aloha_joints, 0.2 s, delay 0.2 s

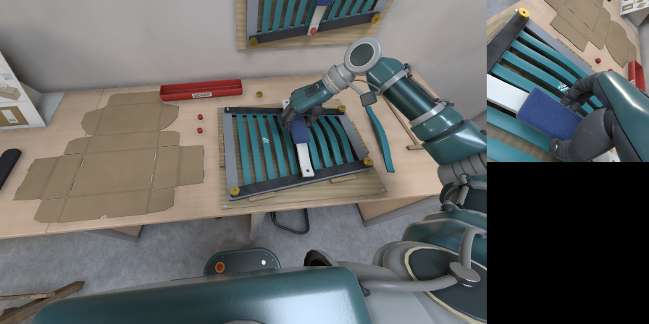R joints 53 61 -47 99 106 -83 -59, 479 -214 99, 0 0 -100, -1 100 0, 45, tips 16 14 124, 24 74 125, 6 74 125, -10 43 56, -22 42 51. Torso joints 600. Base. Head -6 60. Camera 119 -11 535, 49 -5 -87, -10 -100 0
[0.933, 1.065, -0.829, 1.725, 1.858, -1.442, -1.033, 0.46, 0.016, 0.014, 0.124, 0.024, 0.074, 0.125, 0.006, 0.074, 0.125, -0.010, 0.043, 0.056, -0.022, 0.042, 0.051, 0.600, 0.000, 0.000, 0.000, -0.100, 1.051]

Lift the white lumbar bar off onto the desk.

[0.996, 1.045, -0.811, 1.620, 1.774, -1.385, -0.828, 0.31, 0.017, 0.037, 0.120, 0.023, 0.062, 0.123, 0.006, 0.063, 0.122, -0.010, 0.043, 0.056, -0.022, 0.042, 0.051, 0.600, 0.000, 0.000, 0.000, -0.099, 1.051]
